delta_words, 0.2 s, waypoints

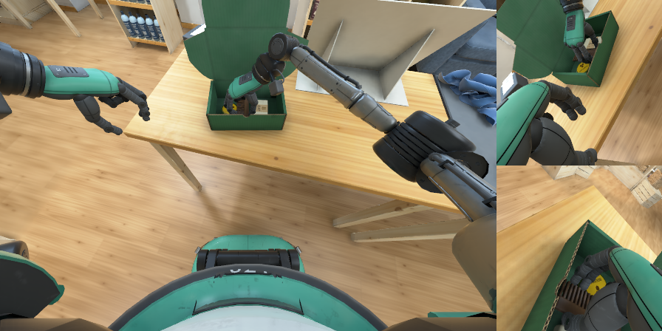R -21 416 399, 0 100 0, -100 0 3, 37, tips 15 18 124, 24 69 125, 7 70 125, -10 43 56, -22 42 50. L -263 287 251, 0 100 1, -71 1 -71, 47, tips 14 -16 124, 24 -78 125, 7 -77 125, -10 -40 66, -21 -39 59. Base. Head 0 50. Camera 457, 0 90 44, 100 0 0

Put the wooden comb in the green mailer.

R down 19 tipaway 0 close 15t502524495i498488497m499488496r500500500l501499500 L right 0 close 1t500500500i500500500m500500500r500500500l500500500 B500500500 E501500
